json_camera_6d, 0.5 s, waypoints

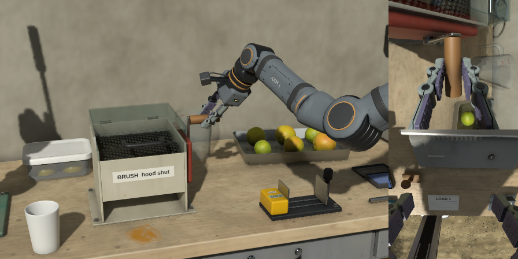R 797 -125 1598, 1 95 32, 97 -9 24, 106. L 31 -32 1427, -52 59 62, -22 -79 57, 23. Camera 645, -1 -95 -32
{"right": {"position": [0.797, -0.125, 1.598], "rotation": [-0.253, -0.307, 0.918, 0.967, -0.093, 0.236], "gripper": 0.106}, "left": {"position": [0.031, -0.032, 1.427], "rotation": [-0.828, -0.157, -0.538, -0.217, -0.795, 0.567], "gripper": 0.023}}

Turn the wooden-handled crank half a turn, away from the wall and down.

{"right": {"position": [0.796, -0.125, 1.599], "rotation": [-0.253, -0.307, 0.918, 0.967, -0.093, 0.236], "gripper": 0.106}, "left": {"position": [0.036, -0.014, 1.402], "rotation": [-0.827, -0.149, -0.542, -0.212, -0.811, 0.545], "gripper": 0.017}}
